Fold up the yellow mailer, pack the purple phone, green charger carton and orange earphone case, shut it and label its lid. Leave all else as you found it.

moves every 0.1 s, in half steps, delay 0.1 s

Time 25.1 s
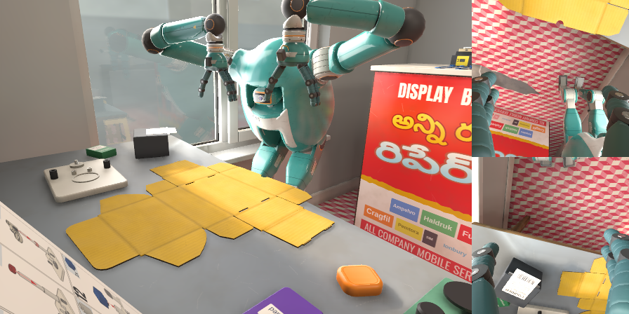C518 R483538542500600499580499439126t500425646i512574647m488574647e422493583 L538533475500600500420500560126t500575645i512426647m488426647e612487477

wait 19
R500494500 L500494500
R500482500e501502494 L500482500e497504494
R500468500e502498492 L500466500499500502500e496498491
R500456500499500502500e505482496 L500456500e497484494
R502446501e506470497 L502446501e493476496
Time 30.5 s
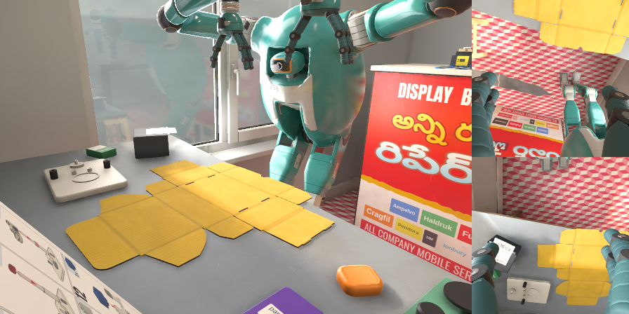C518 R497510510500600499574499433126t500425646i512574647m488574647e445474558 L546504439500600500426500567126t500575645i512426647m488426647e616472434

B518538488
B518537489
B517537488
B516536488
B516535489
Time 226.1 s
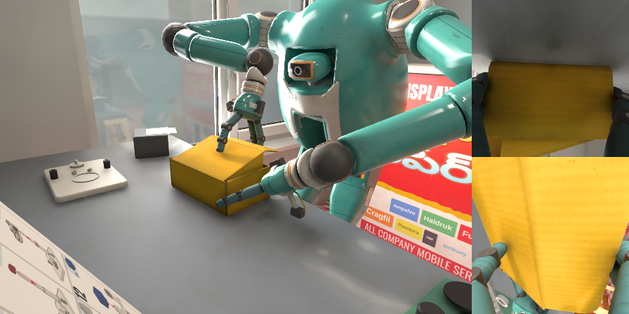C518 R500560444477591466568540562111t500436646i512565646m488564646e456493509 L506577417442553562427500432126t500579643i512423644m488419642e607514381

Ri500497501m500499501 L501500503500502500500m500509504
Ri500496501
Rm500498501
Ri500495501m500497501
R492498491500500500500m500496501e501490498
R485494482503500499500i500495501
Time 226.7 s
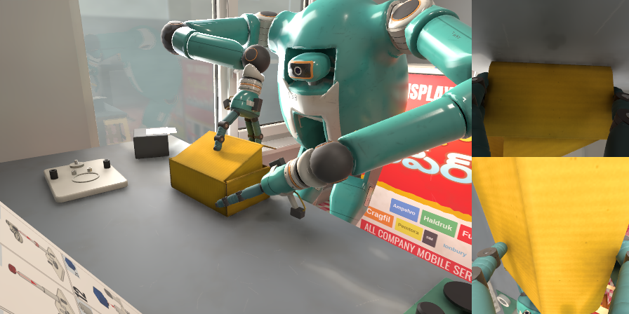C518 R499559443479592466568539562111t500436646i512564646m488565646e456491510 L506577417442553562427500432126t500579643i512423644m488419642e607514381

R479492476505500496500m500496501
R476494474508500491500
R473494475512502488500i500496502
R473496475514502485500m500496501
R481498482512502488500
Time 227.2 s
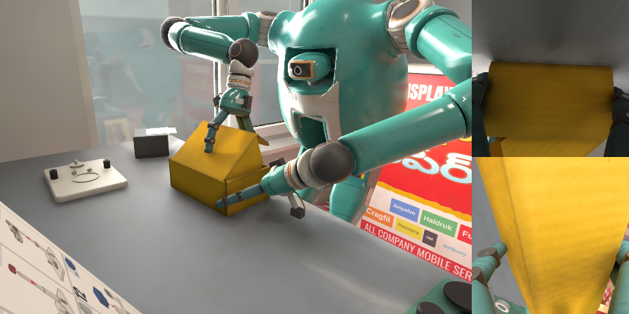C518 R493557437488596474571527565110t500436646i512563647m488563647e455489510 L506577417442553562427500432126t500579643i512423644m488419642e607514381

R491500492
R498500496501500498500m500498501
Rm500499501 Lt500482507m500508504
R506496506499500502500
R517490515498500503500i500498500
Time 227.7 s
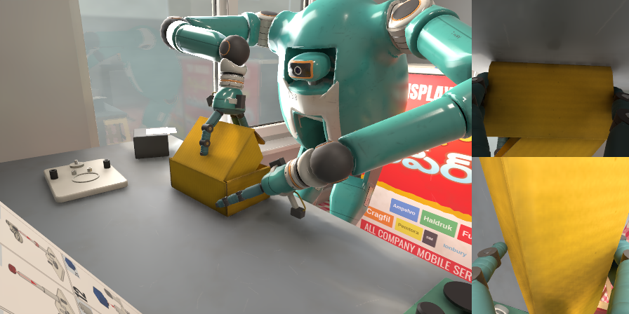C518 R493556437490597476571524566108t500436646i512561647m488562647e455488510 L506577417442553562427500432126t500579643i512423644m488419642e607514381

R523484520500500500500m500499500
R524482523506502494500m500500499
R522482522510502490500t500501500i500501500m500501499
R519482518512500488500
R513476514508500491500t500502500i500502500m500502500
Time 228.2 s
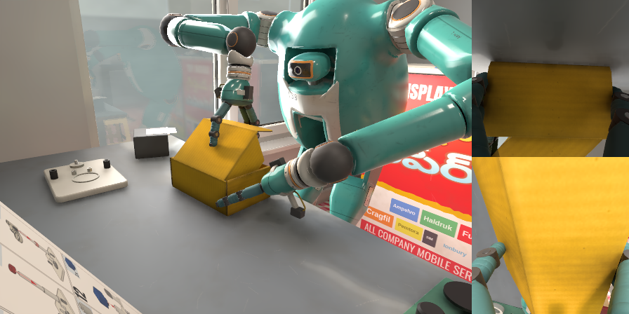C518 R499551442495598481573516567110t500434645i512561647m488562647e455486510 L506577417442553562426500432126t500578643i512422644m488418642e607514381

R504468509e497476505
R500474504m500501500
hold
R500498500i500501499
hold
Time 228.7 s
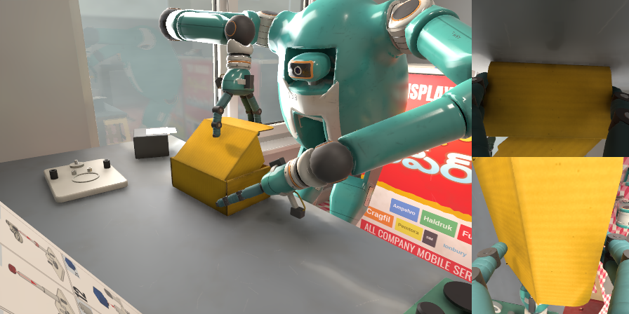C518 R500546444497598483573514567109t500436645i512562647m488563647e455482511 L506577417442553562426500432126t500578643i512422644m488418642e607514381

hold
R498498499507500492500
R493494496517502482500
R489496491517504482500
R485502486
R485508486
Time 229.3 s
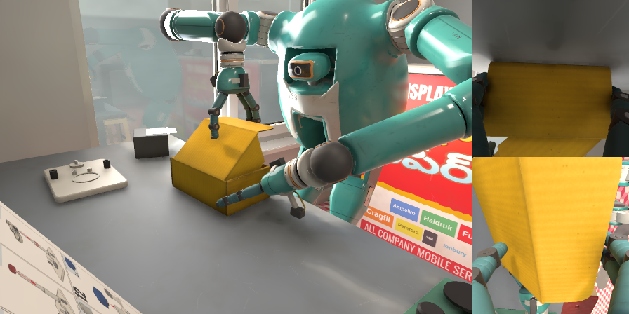C518 R498545443507599492575500566110t500436645i512563646m488563647e455484510 L506577417443553562426500432126t500578643i512422644m488418642e607514381

R486514487
R488520488498500503500i500499501m500498500
R487522490494500506500
R489522491492500507500i500498501
R490522494493500508500i500497501m500497501
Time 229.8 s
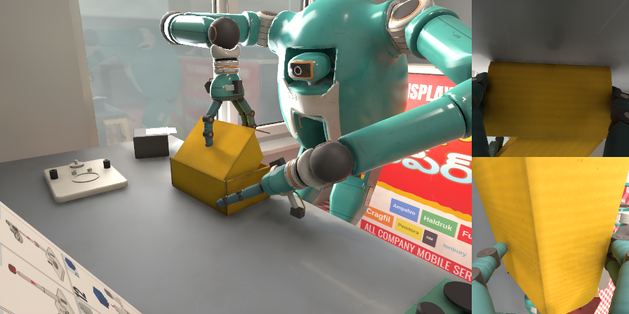C518 R495550440504599490575504566111t500436645i512565646m488565646e455486510 L506577417442553562426500432126t500578643i512422644m488418642e607514381

R490518497i500496501
R497508498499500502500m500497501
R498502499i500496501m500497501
Rm500497501
Ri500497501
